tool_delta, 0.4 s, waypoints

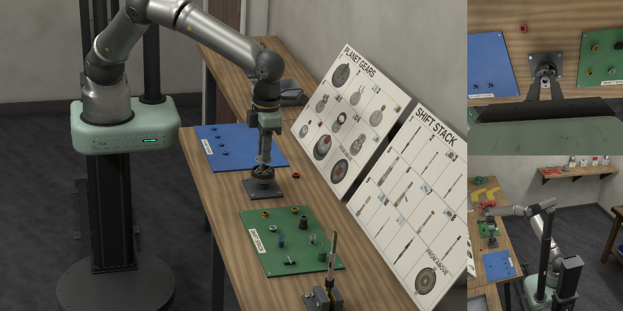R 98 769 1538, 0 100 1, 23 1 -97, 19. Base. Camera 865, 1 45 89, 100 -3 0

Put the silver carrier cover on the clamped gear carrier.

R500502502499500500481 B500500500
